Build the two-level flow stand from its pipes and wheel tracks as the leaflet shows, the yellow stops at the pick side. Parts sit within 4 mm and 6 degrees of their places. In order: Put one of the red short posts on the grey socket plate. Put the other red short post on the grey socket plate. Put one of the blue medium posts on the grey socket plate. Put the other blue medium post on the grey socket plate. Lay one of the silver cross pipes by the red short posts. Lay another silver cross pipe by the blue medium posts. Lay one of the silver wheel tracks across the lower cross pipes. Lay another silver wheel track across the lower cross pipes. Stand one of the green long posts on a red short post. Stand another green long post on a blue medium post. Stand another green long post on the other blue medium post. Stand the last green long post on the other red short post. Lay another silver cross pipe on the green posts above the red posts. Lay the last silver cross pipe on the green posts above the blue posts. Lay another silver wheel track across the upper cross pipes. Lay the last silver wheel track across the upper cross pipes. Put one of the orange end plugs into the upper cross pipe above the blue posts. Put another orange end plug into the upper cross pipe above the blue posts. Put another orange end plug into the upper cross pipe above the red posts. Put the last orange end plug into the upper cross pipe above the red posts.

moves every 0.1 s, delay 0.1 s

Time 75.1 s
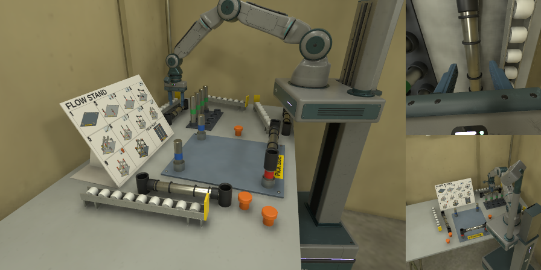C524 R465605563501600500404501529054e528489544

R500528500
R500518500
R500508500
hold
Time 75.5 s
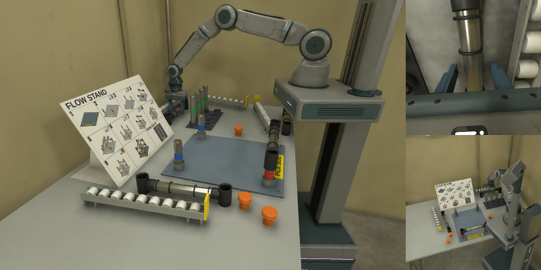C524 R465614563501600500404501529054e526495544

hold
R500499500500500500460
R500499500499500500460
R500500500499500500460
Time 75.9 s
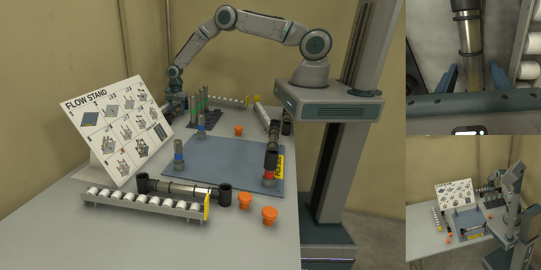C524 R465614563501600500404501529027e526495544

R500500501500500500473
hold
hold
R500500500
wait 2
R500493500
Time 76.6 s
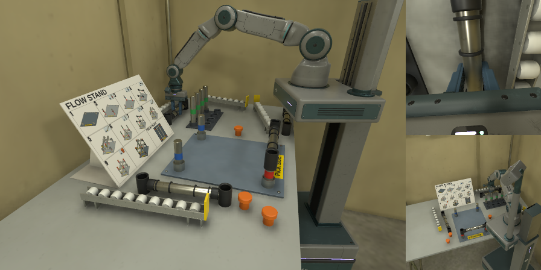C524 R465614563501600500404501529027e526495544

R500484500
R500466498
R502450495
R505438487
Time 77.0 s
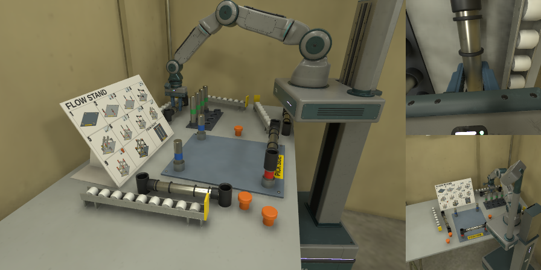C524 R465603562501600500404501529027e529486543

R510436478
R515440466
R519447456500501500500
R523458446e521454466
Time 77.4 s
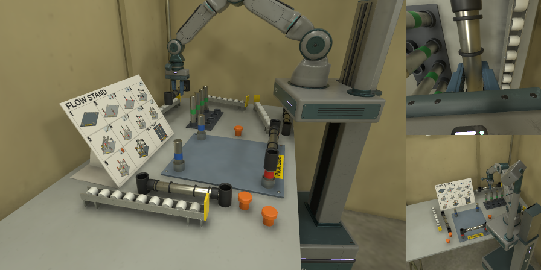C524 R470579550500600500404500529027e537465536

R526469440e520460464
R528479437e519468465
R528485436e518473466
R529490435e516478466
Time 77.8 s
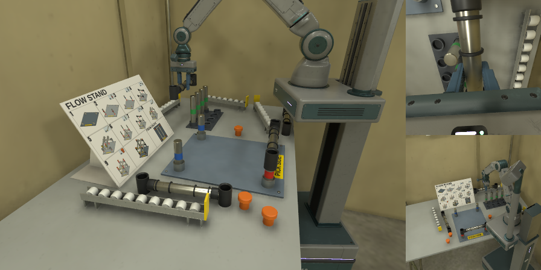C524 R480570526500600500404500530027e545451521

R529492433499501500500
R529494434
R529494434
R529493435
